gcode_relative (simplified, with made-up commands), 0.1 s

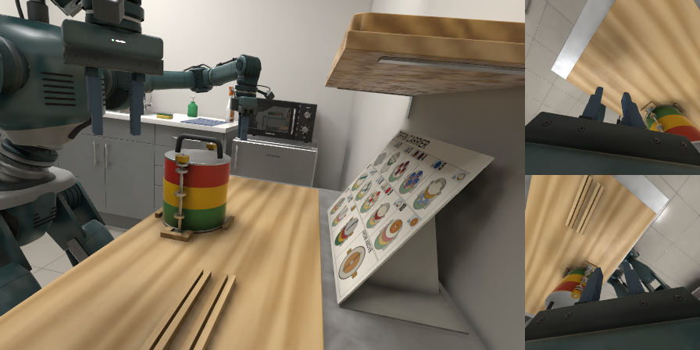R 385 -237 1067, 0 1 -100, -69 -72 0, 36. L 434 302 1002, 0 0 -100, 44 -90 0, 34. Base. Camera 650 -600 1127, -14 96 -26, 98 18 11

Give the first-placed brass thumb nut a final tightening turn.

G4 P0
